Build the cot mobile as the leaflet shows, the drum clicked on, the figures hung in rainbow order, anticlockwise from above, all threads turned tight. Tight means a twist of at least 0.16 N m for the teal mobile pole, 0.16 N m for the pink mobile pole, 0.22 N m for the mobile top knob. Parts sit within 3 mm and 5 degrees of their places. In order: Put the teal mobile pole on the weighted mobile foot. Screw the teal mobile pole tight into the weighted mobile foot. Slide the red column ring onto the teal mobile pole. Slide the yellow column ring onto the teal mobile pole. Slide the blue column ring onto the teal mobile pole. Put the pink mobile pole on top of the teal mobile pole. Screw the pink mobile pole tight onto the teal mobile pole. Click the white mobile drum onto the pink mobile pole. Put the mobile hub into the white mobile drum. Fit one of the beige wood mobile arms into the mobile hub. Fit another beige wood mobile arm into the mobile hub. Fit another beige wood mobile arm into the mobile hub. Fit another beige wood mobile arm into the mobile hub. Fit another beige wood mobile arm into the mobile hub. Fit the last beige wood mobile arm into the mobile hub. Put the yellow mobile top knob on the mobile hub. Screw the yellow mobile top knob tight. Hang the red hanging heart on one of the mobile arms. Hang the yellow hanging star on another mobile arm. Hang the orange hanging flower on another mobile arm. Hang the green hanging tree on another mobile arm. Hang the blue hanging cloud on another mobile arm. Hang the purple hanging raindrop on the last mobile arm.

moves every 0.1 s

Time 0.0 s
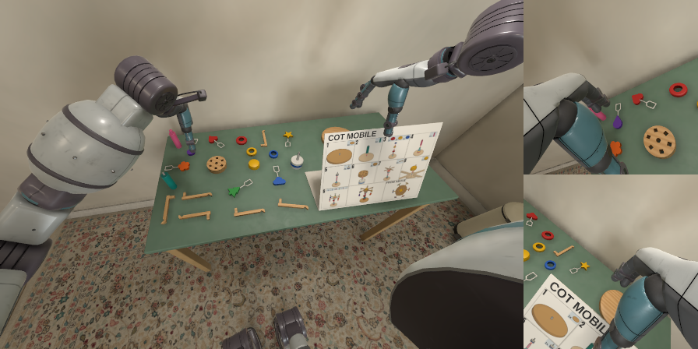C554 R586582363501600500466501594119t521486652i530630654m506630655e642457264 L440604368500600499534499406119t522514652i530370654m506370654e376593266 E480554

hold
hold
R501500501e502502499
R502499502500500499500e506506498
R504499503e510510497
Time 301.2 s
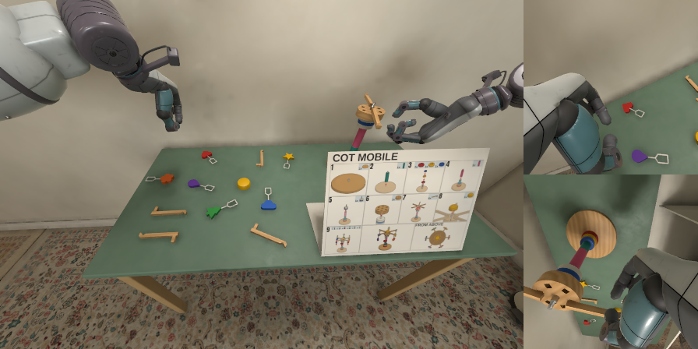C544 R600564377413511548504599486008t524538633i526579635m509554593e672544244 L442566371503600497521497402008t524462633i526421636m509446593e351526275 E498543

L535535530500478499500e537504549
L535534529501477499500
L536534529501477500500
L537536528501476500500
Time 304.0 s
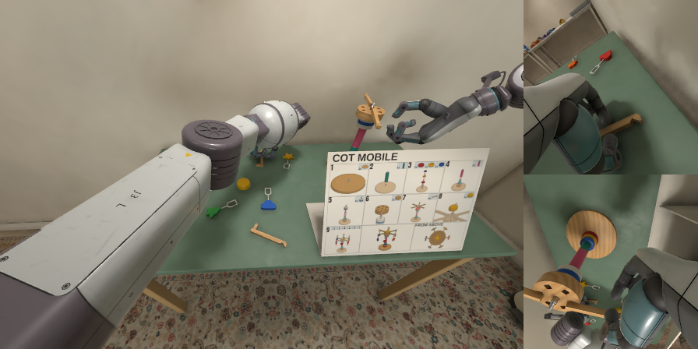C544 R600564377413511548504599486008t524538633i526579635m509554593e672544243 L503632417492600499599508512008t524462633i526421636m509446593e477556325 E498543

L500507500501501501500
L499504500
hold
Lt499500501
hold
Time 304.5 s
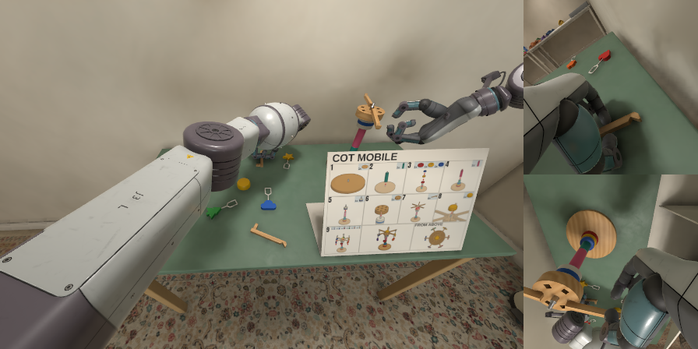C544 R600564377413510548504599486008t524538633i526579635m509554593e672544244 L503633417491600500599509511008t524462632i526421636m509446593e477556324 E498543

hold
Lt500498501i500504500
L499503499t500496501i500505500
Li500505500
Lt500497501i501505500
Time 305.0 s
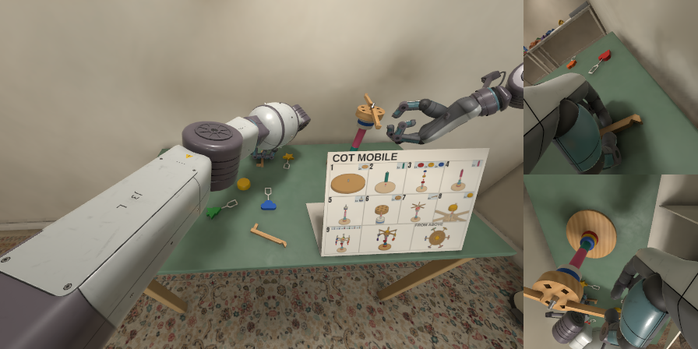C544 R600564377413510548504599486008t524538633i526579635m509554593e672544244 L503632417491600500599509511002t524459633i527426636m509446593e477556325 E498543

Lt500498501i501505500
Lt500498501i501505500
L500503500t500499499i500502498m500500499
Lt501494497i501506496m500500496
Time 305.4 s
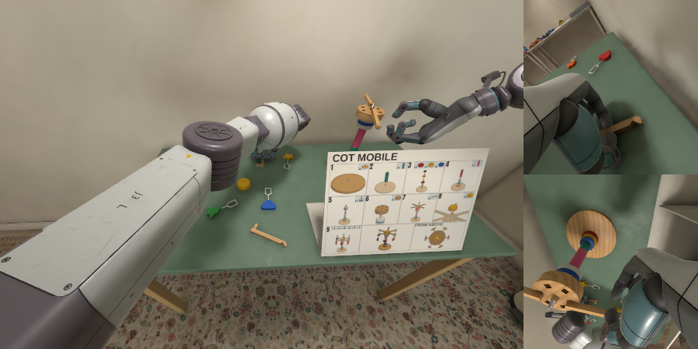C544 R600564377413510548504599486008t524538633i526579635m509554593e672544244 L503632417491600500599509511000t524458633i527429636m509446593e477556325 E498543

Lt502489494i502511493
L499501500t502489495m500500496
L499497500t502488495i503513494m500500496
L499491500m500500496
